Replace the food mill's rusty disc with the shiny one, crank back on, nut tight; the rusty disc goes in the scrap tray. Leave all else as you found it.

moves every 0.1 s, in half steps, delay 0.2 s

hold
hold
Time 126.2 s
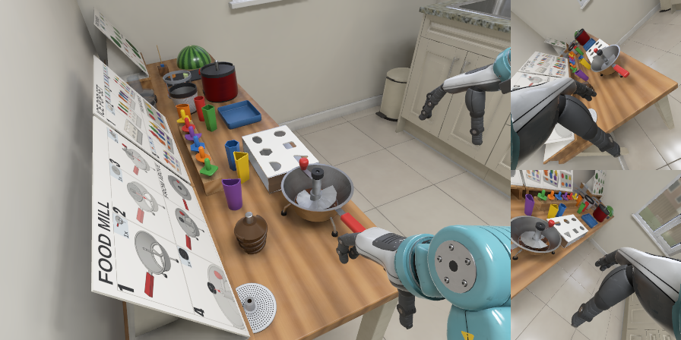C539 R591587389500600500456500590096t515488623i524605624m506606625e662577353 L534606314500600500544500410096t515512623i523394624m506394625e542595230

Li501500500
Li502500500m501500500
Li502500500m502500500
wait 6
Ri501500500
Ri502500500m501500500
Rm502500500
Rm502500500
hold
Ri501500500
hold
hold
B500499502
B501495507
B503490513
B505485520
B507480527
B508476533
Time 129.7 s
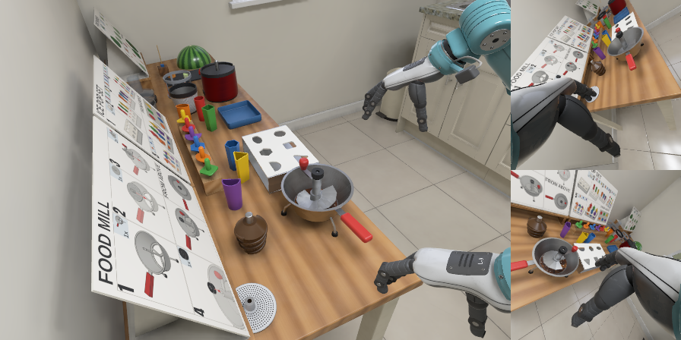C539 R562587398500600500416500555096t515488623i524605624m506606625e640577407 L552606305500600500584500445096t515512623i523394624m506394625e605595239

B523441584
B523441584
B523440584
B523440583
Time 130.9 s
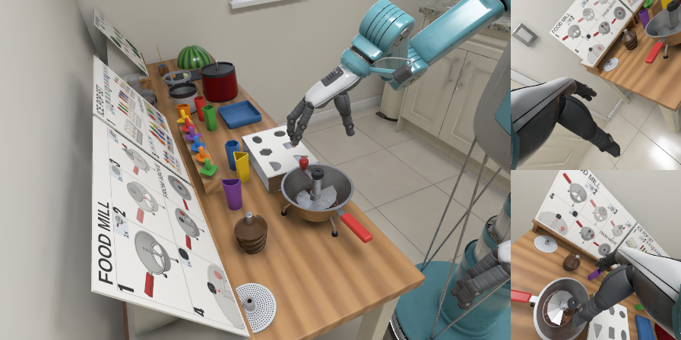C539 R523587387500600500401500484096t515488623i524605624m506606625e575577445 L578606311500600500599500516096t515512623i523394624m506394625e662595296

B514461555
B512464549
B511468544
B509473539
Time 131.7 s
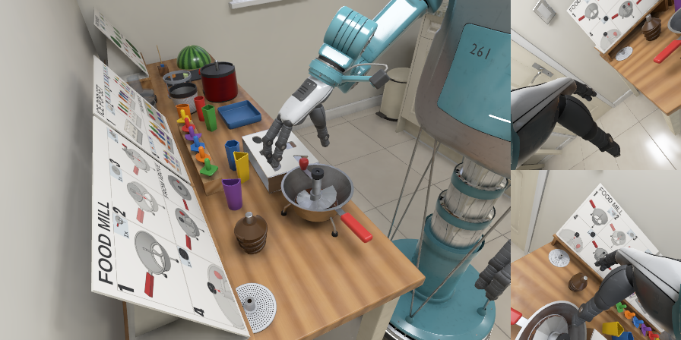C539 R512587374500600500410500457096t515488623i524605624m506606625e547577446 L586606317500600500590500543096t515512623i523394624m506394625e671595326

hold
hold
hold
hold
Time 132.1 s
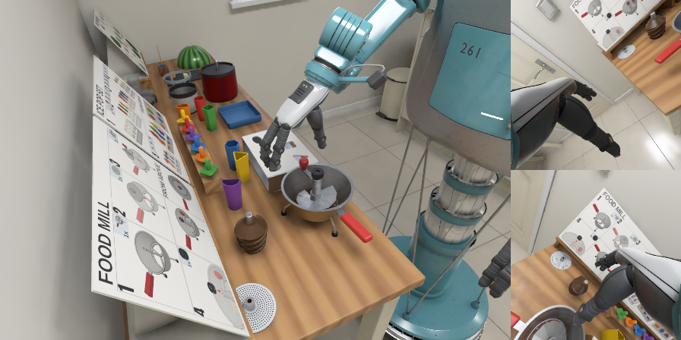C539 R511587373500600500411500454096t515488623i524605624m506606625e545577445 L588606318500600500589500546096t515512623i523394624m506394625e671595328

hold
R511516517500506500500t500504501i500493501m500496500e495504524 L499500515506488496500t500496501i500507501m500504500
R520530531500510500500t500509501i500487501m500490500e498512540 L499500525512476490500t500491501i500513501m500510500
R524538539500512500500t500511501i500486501m500488500e508522540 L496498533513472488500t500489501i501514501m500512500
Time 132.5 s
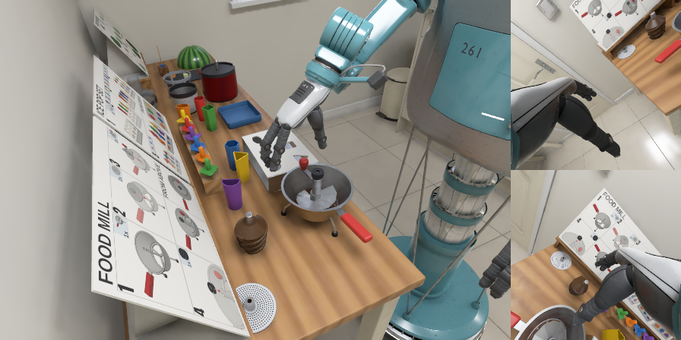C539 R512587373500600500411500454096t515488623i524605624m506606625e545577447 L588606318500600500588499547096t515512623i523395624m506394625e670596329

R524536537500512500500t500513500i500489500m500488500 L497498531511474487500t500487500i501511500m500512500
R526536533500512500500t500512500i500489500m500488500 L495498530511474487500t500488500i500511500m500512500e448506501
R525536535500514500500t500512500i500491500m500488500 L491500535514474486500t500488500i500510500m500512500e462466421
R528544543501516498500t500506500i500496500m500495500 L477506549518472486500t500494500i500504500m500510500e456426363
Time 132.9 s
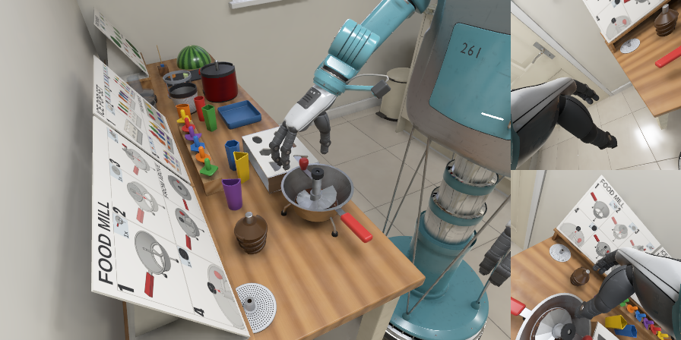C539 R517595381500600500407499462072t515503624i524588626m506592625e547583455 L587606325508599511577487562072t515497624i524412626m506408625e659599332

R534552552501518498500t500504500i500497500m500495500 L469516559523468485500t500496500i500503500m500505500e436416377
R533550549500516500500t500501500i500499500m500499500 L448524564527480497500t500496500m500503500e437446435
R525540540500512500500t501514499i499492499m500492499 L421532566527500514500t500494500i500504500m500503500e461488489
R515522523500508500500t500502500i500499500m500498500 L404538562524518533500t500501500i500501500m500501500e487514518
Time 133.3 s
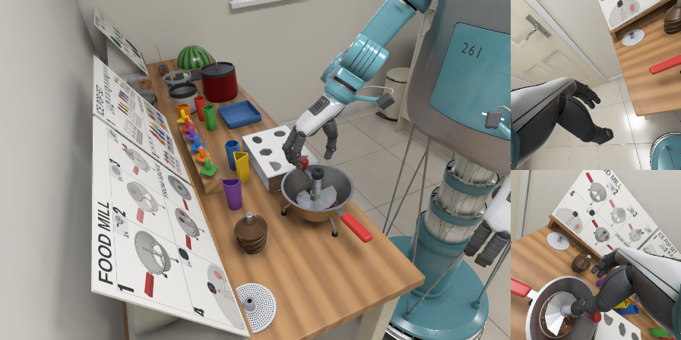C539 R523605390500600500404500474056t515511624i524581626m506583625e554589464 L582608337513596525561472574055t515489624i524419626m506419625e647585310

R505508508 L398542555519528546500t500499500e507528533
L399542547513532550500e514530535
R500500500 L402538544509530550500t500499500e511524532
Ri500501500 L420532536506524545500
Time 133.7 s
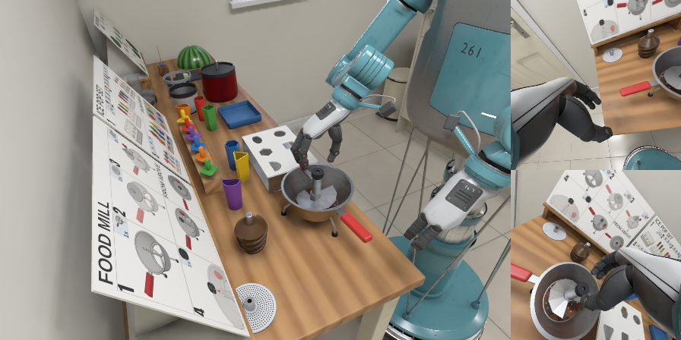C539 R526609395500600499402500478050t515515624i524579626m506580625e556591467 L562616349496592539576478561051t515487624i524421626m506421625e645590316

L443524525504518534500
L469512514501510520500
L487504506
L497502503500502504500
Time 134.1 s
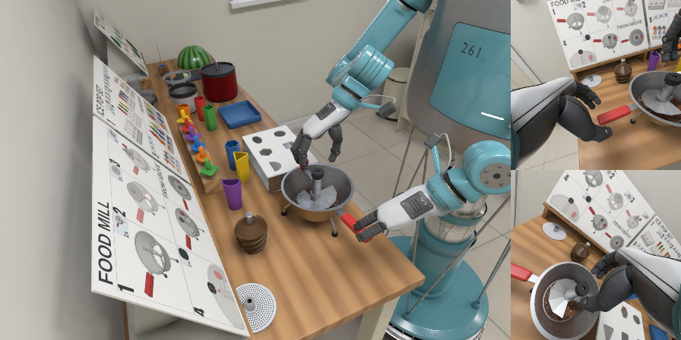C539 R526609395500600499402500478052t515513624i524580626m506580625e556591467 L546621356479587544588498547050t515486624i524421626m506421625e645592319

hold
hold
hold
hold
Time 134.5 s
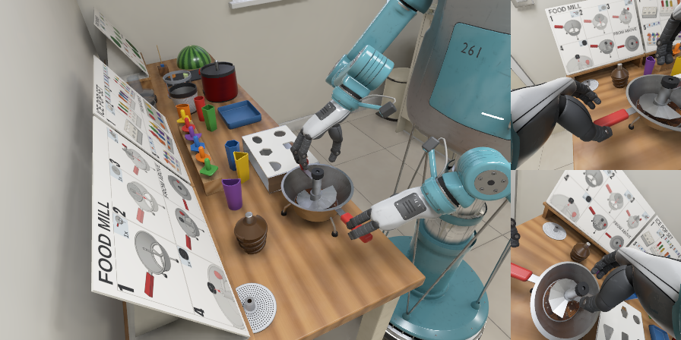C539 R526609395500600500402500478052t515513624i524580626m506580625e556591467 L545622356477587544589500546050t515486624i524421626m506421625e646592320

hold
R500498500e495504496 Le497506497
Re494508493 L500498500
hold
Re493512491 Le495512496
Re491516490 Le493518495
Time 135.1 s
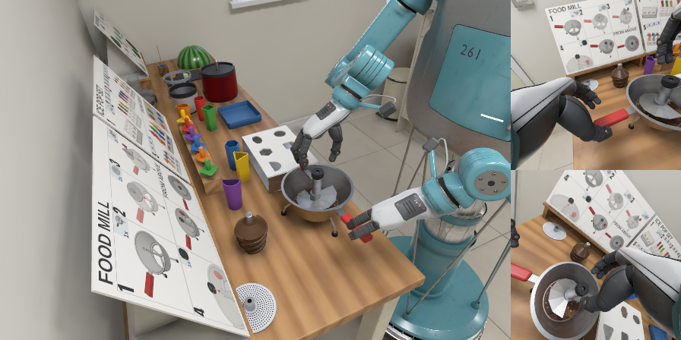C539 R526609395500600500402500478052t515513624i524580626m506580625e555592466 L545622357477587544589500546050t515486624i524421626m506421625e645593319

Re489518489 Le493520495
Re490516488 Le491518495
Re488520487 Le491522495
R501498498e474512490 Le490524494
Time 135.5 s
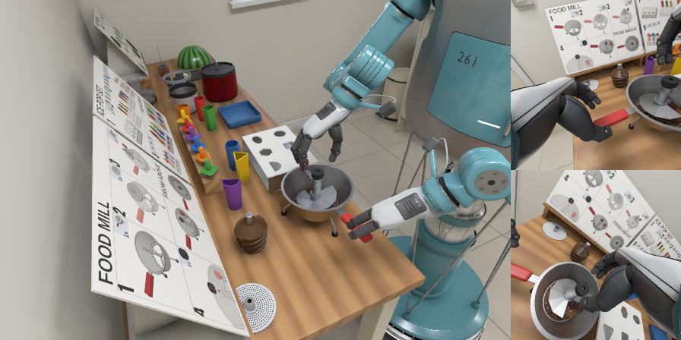C539 R526609395500600499402500478052t515513624i524580626m506580625e553595465 L545621356477587544589500546050t515486624i524421626m506421625e644597318

Re436480505 Le488524491
Re410452517 Le486526491
Re410444517 Le484528492
R499500502e426452508 Le484530492
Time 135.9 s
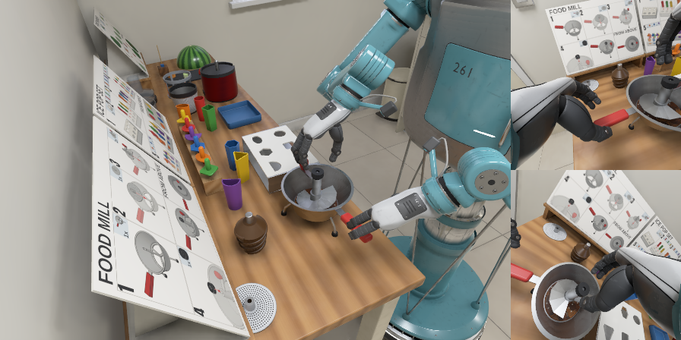C539 R526608394499600499402499478052t515513624i524580626m506580625e542592465 L545621356477587544589500546050t515486624i524421626m506421625e642603316

Re439460502 Le481530493
Re448464497 L500498500e479532492
R499498502e455468495 Le478532491
Re460474493 Le476534491
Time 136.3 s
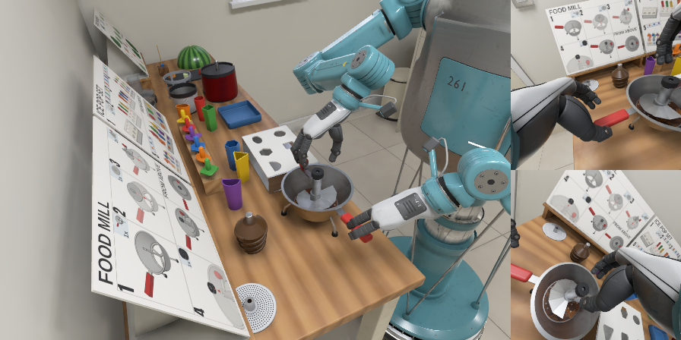C539 R526609394499600499402499478052t515513624i524580626m506580625e528584466 L545621356477587544589500546050t515486624i524421626m506421625e638609315

Re465478491 Le473534492
R500500500e468480490 Le473534492
Re472480489 Le471532491
Re474484490 Le471532493
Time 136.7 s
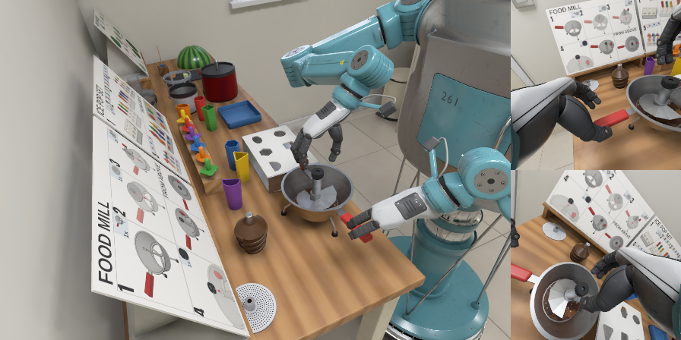C539 R526608395499600499402499478052t515513624i524580626m506580625e521579464 L545621357477587544589500546050t515486624i524421626m506421625e633616313

Re476486489 Le469532492
Re478488490 Le466530493
Re482490491 Le466530493
Re484490492 Le465528495
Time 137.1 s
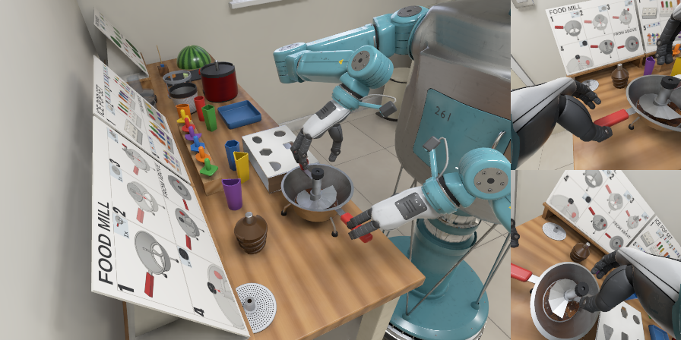C539 R526608394500600499402499478052t515513624i524580626m506580625e515576463 L545621356477587544589500546050t515486624i524421626m506421625e626623311

Re484492492 Le465526495
Re486494491 Le465526495
Re488496491 Le465524495
Re490496492 Le467522496
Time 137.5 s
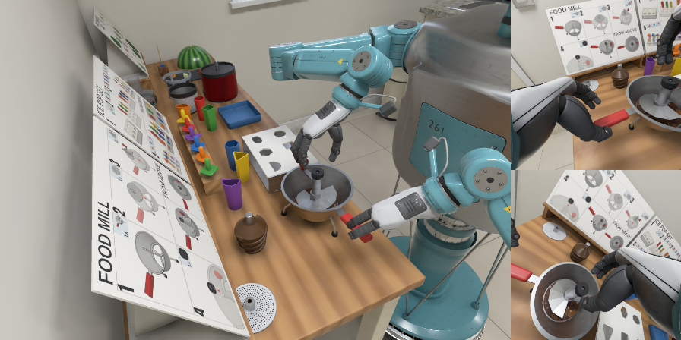C539 R526608395500600499402500478052t515513624i524580626m506580625e512574461 L545621356477587544589500546050t515486624i524421626m506421625e619629310

Re491496495 L500502500e467520496
R500502500e491498495 Le469518497
Re493498495 Le471516497
Re495498496 Le475512499
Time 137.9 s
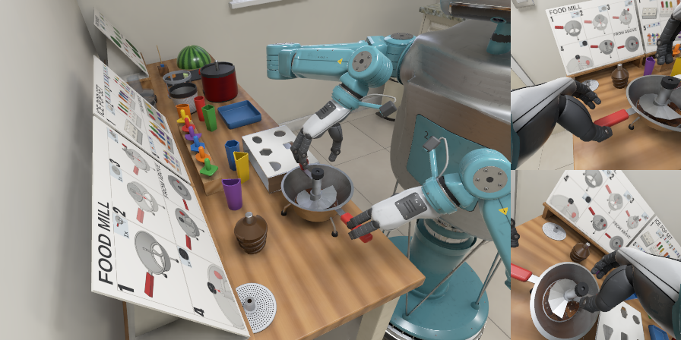C539 R526608395500600499402500478052t515513624i524580626m506580625e510574460 L545621356477587544589500546050t515486624i524421626m506421625e612633309

Re495500496 Le477512500
hold
R498502499e497500497 L498502499e481508499
Le481508499
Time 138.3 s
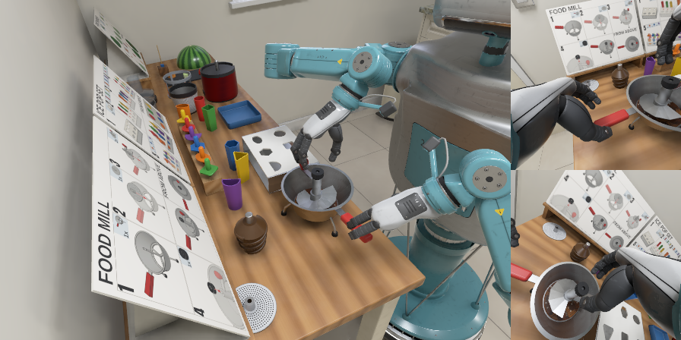C539 R526609395500600499402500478052t515513624i524580626m506580625e509573459 L545621356477587544589500546050t515486624i524421626m506421625e608636309

L498504499
hold
hold
hold
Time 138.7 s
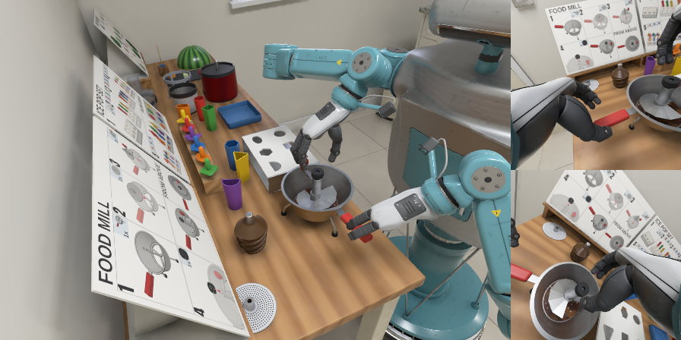C539 R525609394500600499402500478052t515513624i524580626m506580625e509573459 L545622356477587544589500546050t515486624i524421626m506421625e605637309

L498502499
hold
hold
R501520498503500499500t500504500i500496500m500496500e500496500 L493520508t500496500i500504500m500504500e505502491
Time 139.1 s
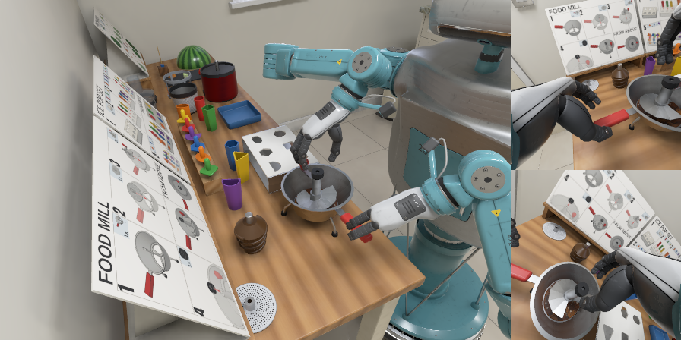C539 R526609394500600499402500478052t515513624i524580626m506580625e509574459 L545622356477587544589500546050t515486624i524421626m506421625e605637309

R501538496t500505500i500495500m500495500e499492502 L487538517501502498500t500495500i500505500m500505500e515502484
R499542497t500505500i500495500m500495500e500490504 L487542517i500506500m500505500e518506492
R500534500t500504500i500494500m500495500e502490507 L490532515t500496500i500506500m500505500
R501520503t500504500i500494500m500495500e504492501 L496520509t500496500i500506500m500505500
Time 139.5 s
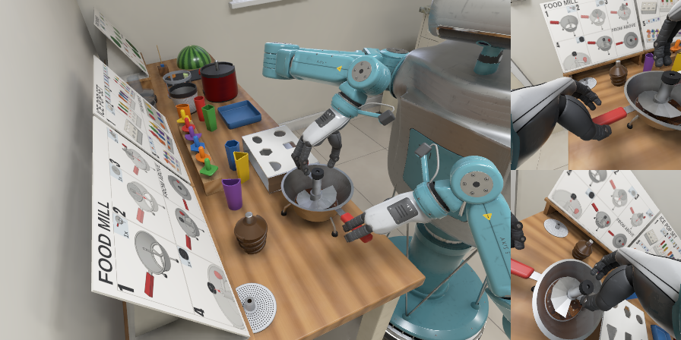C539 R526615394500600501402500478043t515517624i524576626m506575625e509572459 L543627359478587545589499545042t515482624i524426626m506425625e607637307

R500508500t500504500i500494500m500495500 L499508504t500496500i500506500m500505500
Rt500504500i500494500m500495500 Lt500496500i500506500m501505500
Rt500504500i500494500m500495500 Lt500496500i500506500m501505500
Rt500505500i500494500m500495500 Lt499495500i500506500m500505500
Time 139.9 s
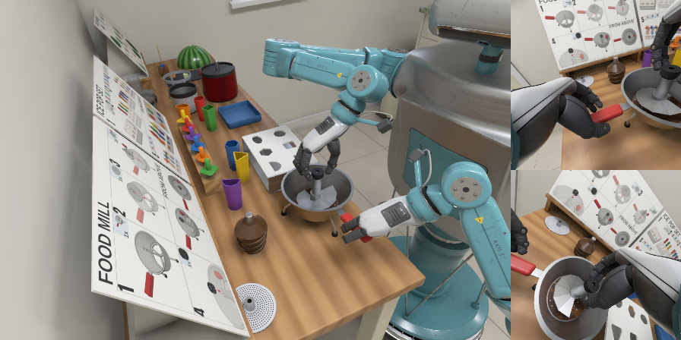C539 R526617394500600501402500478032t516522625i524568626m506569625e509571460 L542630360478587545589499545030t516477625i524433626m506432625e609638308

Rt500505500i500498500m500495500 Lt499495500i500506500m500505500
Rt500505500m500495500 Lt499500500i500506500m500505500
Rt500501499i500497499m500499499 Li500502500m500505500
Rt500509498i499492498m500496498 Lm500503500
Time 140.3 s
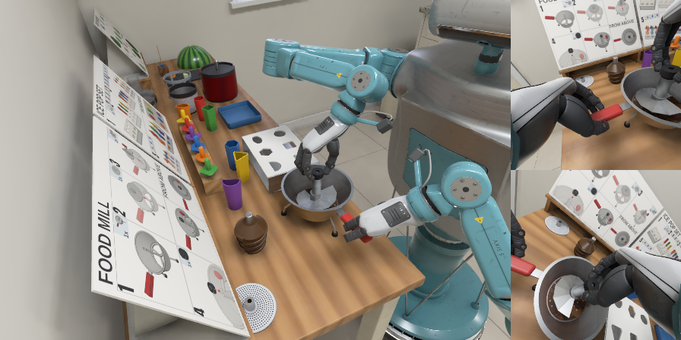C539 R526617394500600501402500478024t516526625i524565626m506565626e509571460 L542630360478587545589499545022t515475625i524439626m507438626e609638308

Rt501518495i498488497m500492496 Lt501488497i499507497m500503498
R500500500500498500500t501521494i498488496m500490496 Lt502479494i498511496m499507496
R500500500500488500500i498488496m500490496e503488514 Lt503473492i497514495m499510495
R500500500500476500500t502521493i498487496e506480530 Lt502474492
R502498501500460500500t502522493m500490496
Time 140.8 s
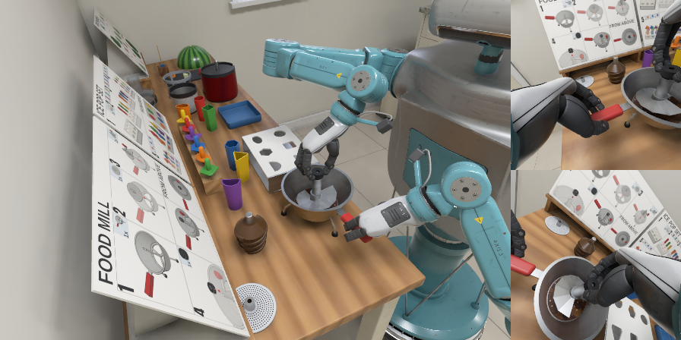C539 R526617394500600501403500477021t515528624i524563626m506564625e509571461 L542630360478587545589499545019t515474624i524440626m506439625e609639308

R502498501500444500500t501523492i498486496
R501500498500426500500t498523492
R501500498500412500500
R503500499498404499500
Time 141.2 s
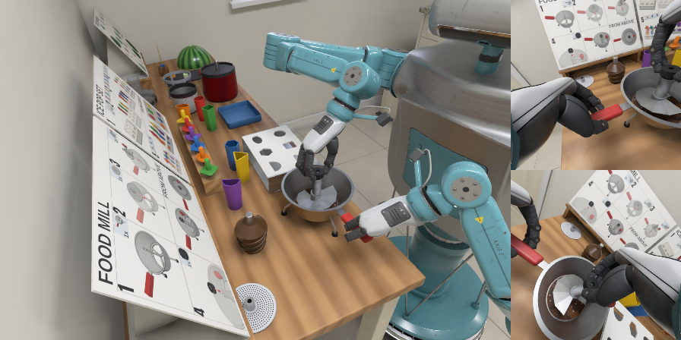C539 R526617394500600501415500447020t521528624i524564626m506562625e510572473 L542630360478587545589499545019t515473624i523440626m506440625e609638308

R503500499499400497500
R502500501501396498500
R499500502500396500500
R499500502500398500500
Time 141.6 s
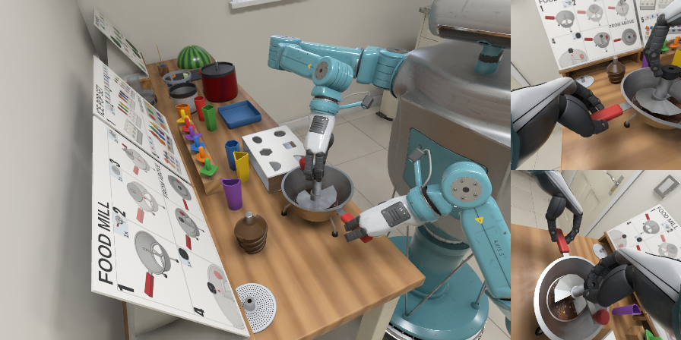C539 R526617394500600501469501405020t515528624i525563626m507564625e514578488 L542630360478587545589499545019t515473624i523440626m506440625e609638308

R500500500500398500500
R500500500500396500500
R500500500500396500500e478514436
R500500500500396500500
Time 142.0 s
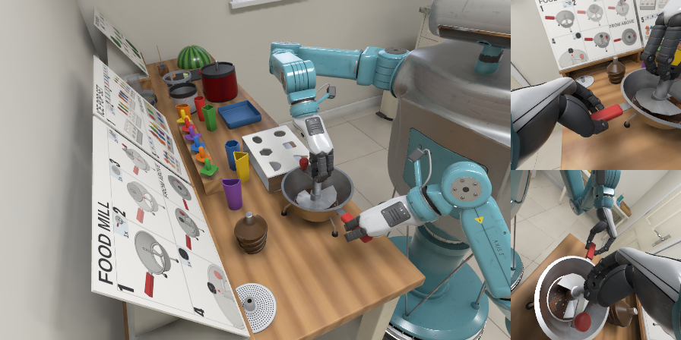C539 R526617394500600500541501409020t515528624i525563626m507564625e512583483 L542630360478587545589499545019t515473624i523440626m506440625e609638308

R500500500500396500500
R500500500500396500500e487496411
R500500500499398502500
R500500500501398503500t503522492m499488495e498488411
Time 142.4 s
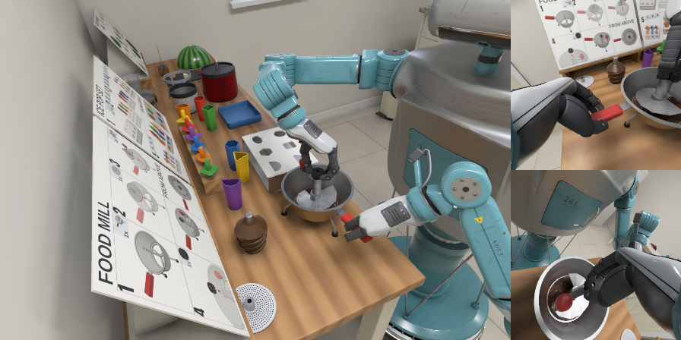C539 R526617394500600499592499462020t515528624i525563626m507564625e508585466 L542630360478587545589499545019t515473624i523440626m506440625e608639308

R500500500501398503500e503470415
R500500500501396503500e509438426
R500498500499398502500e515422433
R498498499499398502500e523414440
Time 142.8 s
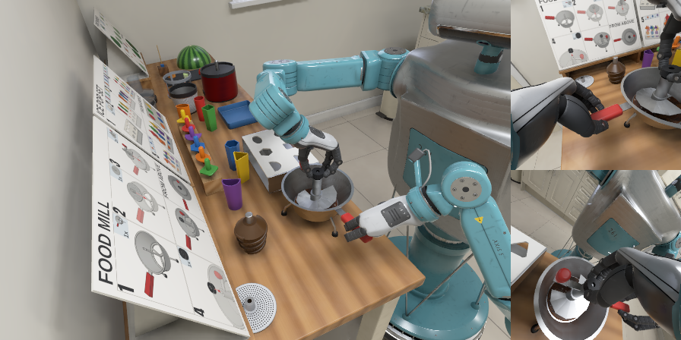C539 R526617394501600499594500534020t515528624i525563626m506564625e509578449 L542630360478587545589499545019t515473624i523440626m506440625e609638308

R498498499500404500500e528418449
R500498500500438500500e522442470
hold
hold
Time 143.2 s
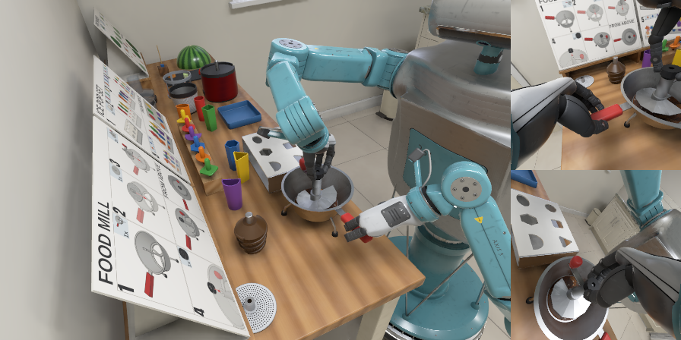C539 R526617394501600500550500587020t515528624i525563626m506563625e513563439 L542630360478587545589499545019t515473624i523440626m506439625e609638308

hold
hold
Rt503523493m500490496
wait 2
Rt501512497i498493498m500495498
R498498499500504500500t499500500i500499500m499500500e504486500
R498498499500514500500t500499500i500501500m500501500e506480502
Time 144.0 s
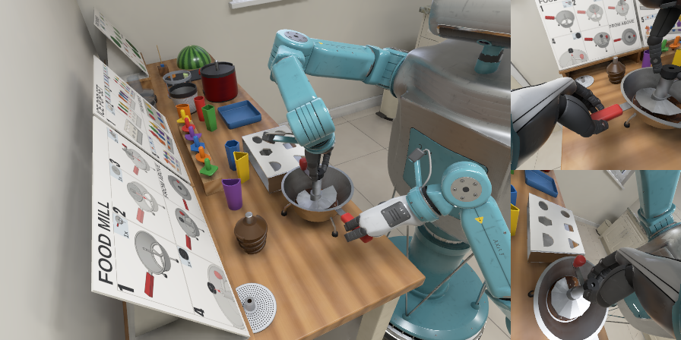C539 R526617394501600499547500588021t516527624i525563626m507564625e514562439 L542630360478587545589499545019t515473624i523440626m506440625e609638308

R500498500499526502500t500499500i500502500m500501500
R500500500500546500500t501498499i500502499m500502499
R500500500500568500500t501498499i500502499m500502499e492500531
R500500500500590500500t500493500i499510500m500508500
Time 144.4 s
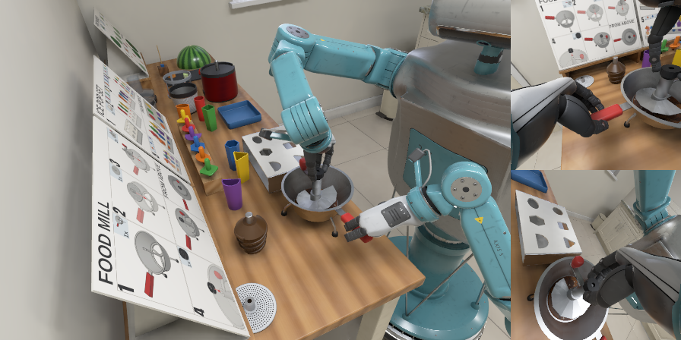C539 R526617394500600499563500578026t515525624i525565626m506566625e514560441 L542630360478587545589499545019t515473624i523440626m506439625e608639308

R500500500500604500500t500495501i499509500m500506501
R500500500500610500500t500498501i499505500
R500500500500612500500m500501500e498496594
R500500500498612499500t500501500i500499500e511484599
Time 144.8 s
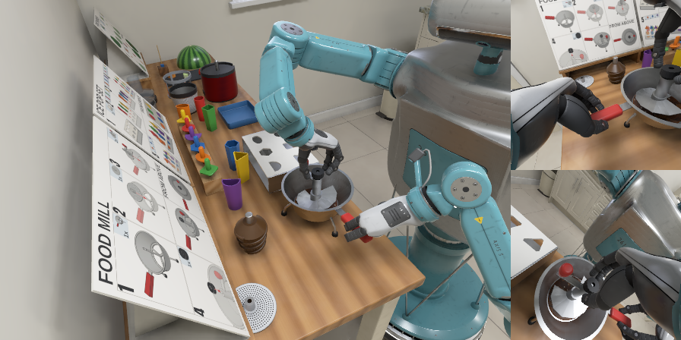C539 R526617394499600500598501517039t515520624i524574626m506573626e512561455 L542630360478587545589499545019t515473624i523440626m506440625e608639308

R502500501498612499500
R502500501498612499500
R500500500498612499500
R500500500498610499500e541458571
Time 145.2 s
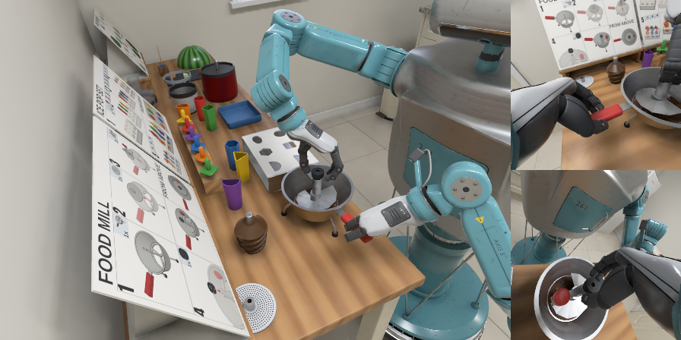C539 R526617394499600501580501440037t515521624i524573626m506573625e515558475 L542630360478587545589499545019t515473624i523440626m506440625e609638308

R502500501497604501500
R502498501497584501500
R502496501498562499500e546428498
R500500500500550500500
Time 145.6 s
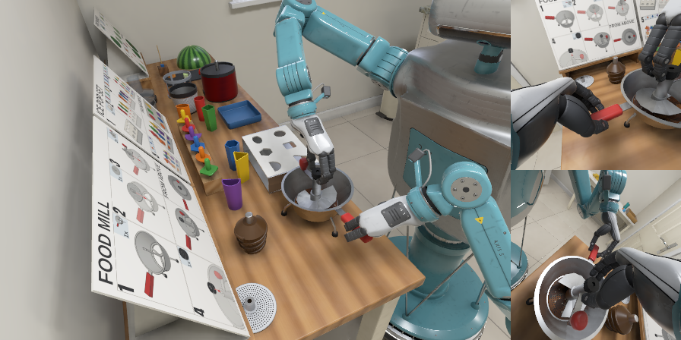C539 R526617394499600500520500402037t515521624i524573626m506573625e524547485 L542630360478587545589499545019t515473624i523440626m506439625e609638308

R500500500502548501500e548426469
R502500501502548501500e539446472
R502500501501550498500e528464478
R500500500500552500500e513482483
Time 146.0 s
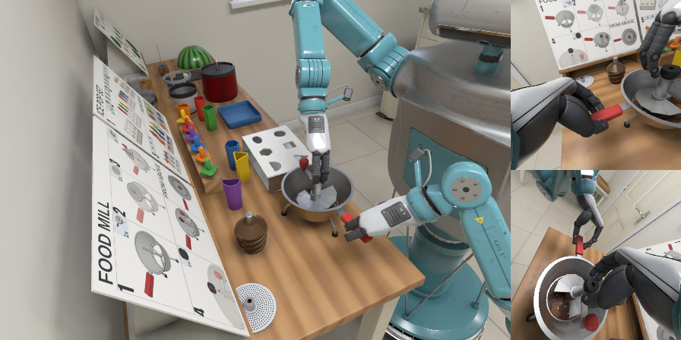C539 R526617394499600501484501401037t515521624i524573626m506573625e533533480 L542630360478587545589499545019t515473624i523440626m506440625e609639308

R500500500500554500500e495500490
R499500497498558499500e481514488
R498500499498578499500e468524471
R498500499500600500500e456528440
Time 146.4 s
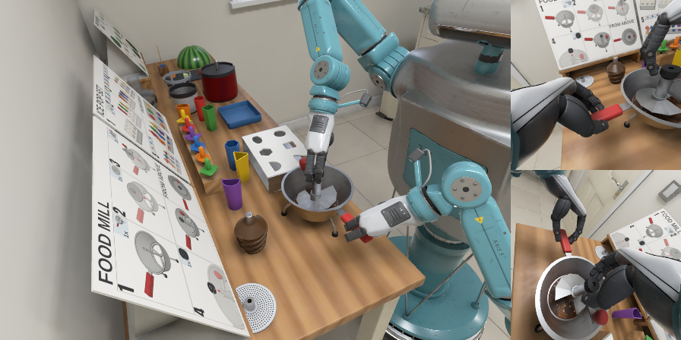C539 R526617394500600501448501415037t515521624i524573626m506573625e533532477 L542630360478587545589499545019t515473624i523440626m506440625e609638308

R499500497499612502500e453530411
R501500498499612502500e475514392
R502500501500612500500
R502500501503614499500
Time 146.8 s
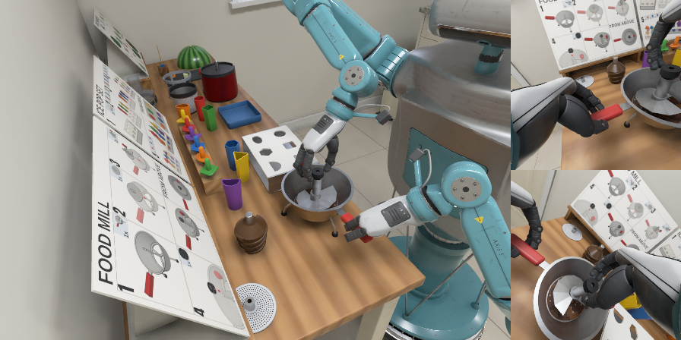C539 R526617394500600500403500474037t515521624i524573626m506573625e525537461 L542630360478587545589499545019t515473624i523440626m506440625e608639308

R502500501503614499500e523490400
R503502499502612501500
R500502500500612500500
R500502500500604500500
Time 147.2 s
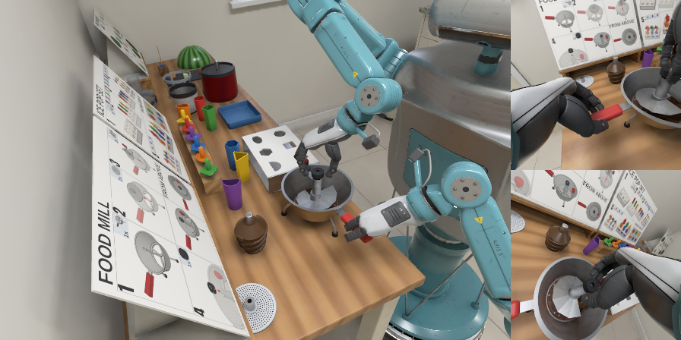C539 R526617394500600500415500553037t515521624i524573626m506573625e529535441 L542630360478587545589499545019t515473624i523440626m506439625e608639308

R500500500500566500500
R501500498502526501500
R500500500500504500500
R500500500
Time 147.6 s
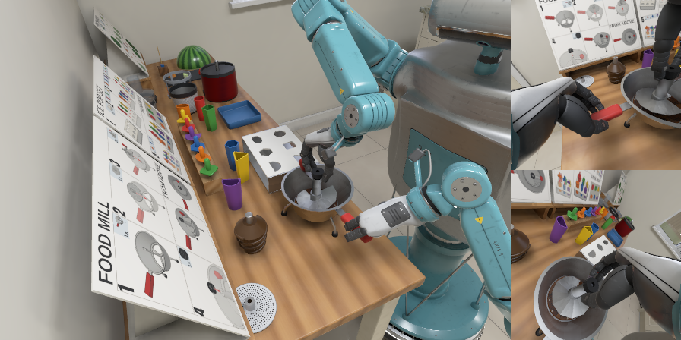C539 R526617394500600500452500587037t515521624i524573626m506573625e529537434 L542630360478587545589499545019t515473624i523440626m506440625e608639308

hold
Rt500503500i500496500m500497500
R500500500500498500500t500505500i500494500m500495500
Rt500505500i500494500m500495500
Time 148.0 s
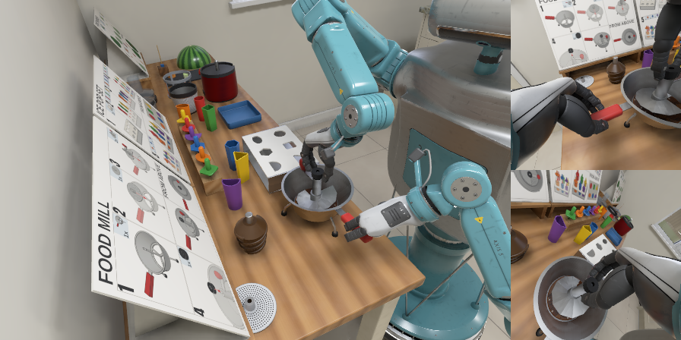C539 R526617394501600500451500587036t515521624i524572626m506572625e529537435 L542630360478587545589499545019t515473624i523440626m506440625e608639308

R500500500500498500500t500505500i500494500m500495500
R500500500500496500500t500504500i500494500m500495500
Rt499500500i500498500m500495500
R500500500500494500500m500495500e504494500
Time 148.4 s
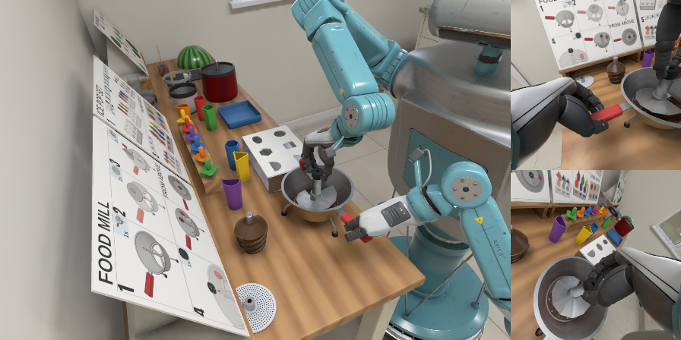C539 R526617394501600500450500586024t516526625i524566626m506566625e529537435 L542630360478587545589499545019t515473624i523440626m506440625e608639308

R501500498500478500500t500505499i499495499m500499499e505492504
R501500498500458500500t501510497i499493498m500498498
R498500499500430500500t501512497i499492498m500496498
R500500500500406500500t500510498
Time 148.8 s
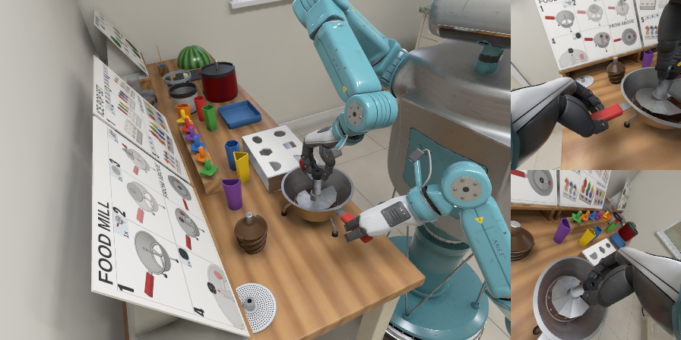C539 R526617394500600500436500577023t516527624i524565626m506565625e530536436 L542630360478587545589499545019t515473624i523440626m506440625e609639308

R500500500500396500500e487492568
R500500500498394499500t501511497i498492498
R501500498498394499500t501513497m500495498e478512597
R501500498500392500500i498491498
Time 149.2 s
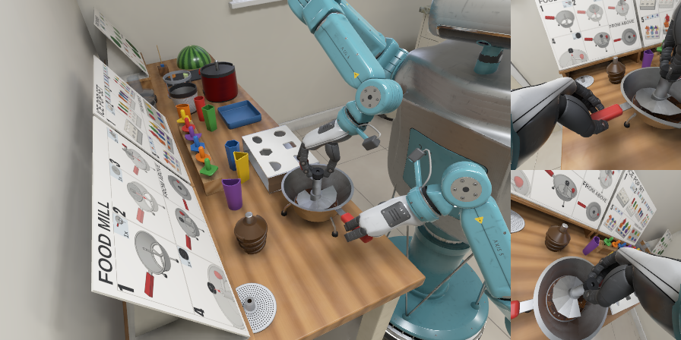C539 R526617394500600500401500516022t515527624i524564626m506564625e527535450 L542630360478587545589499545019t515473624i523440626m506439625e609639308

R501500498500392500500t502513497m500494498e479538616
R502500501500394500500
R502500501500398500500
R500500500501400498500e497552591
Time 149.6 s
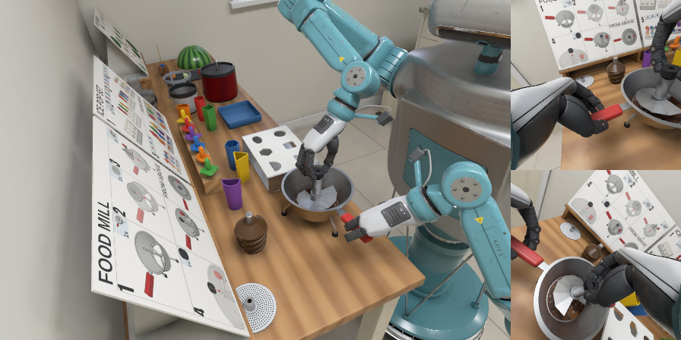C539 R526617394500600500418500442022t515528624i524564626m506564625e522542473 L542630360478587545589499545018t515473624i523440626m506439625e608639308

R500500500501408498500
R502500501498414499500
R500500500498418499500
R500500500500420500500
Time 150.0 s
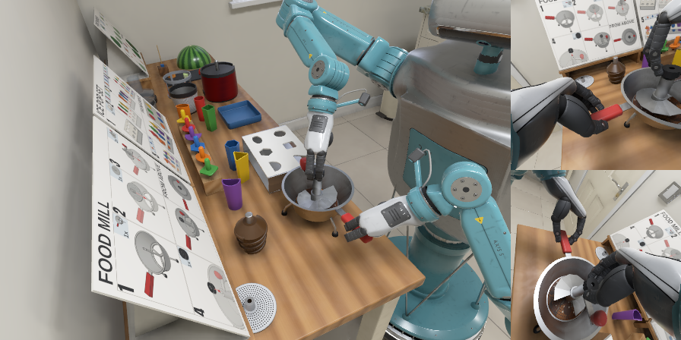C539 R526617394500600500472500404021t515528624i524564626m506564625e522553488 L542630360478587545589499545019t514473624i523440626m506440625e609639308

R500500500499420502500
R502500501499416502500
R502500501500406500500
R502500501500398500500
